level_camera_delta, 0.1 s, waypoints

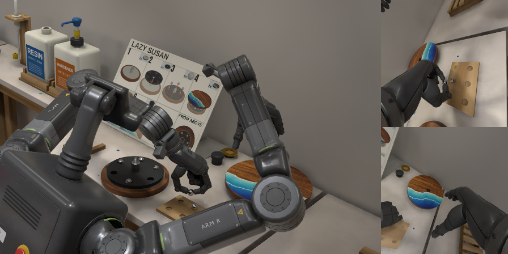R 199 645 1248, 0 100 0, 73 0 69, 96, tips 15 -12 123, 21 106 124, 4 106 125, -13 107 122, -28 104 102. L 63 843 1286, 1 100 1, -100 1 0, 4, tips 18 -32 106, 18 -60 108, 7 -44 67, -10 -40 60, -21 -40 54. Camera 890, 3 45 89, 100 -7 0

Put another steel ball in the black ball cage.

R501500500500500500500 L445487546499501501496t500495497i501507497m500500497r500499497l500500499
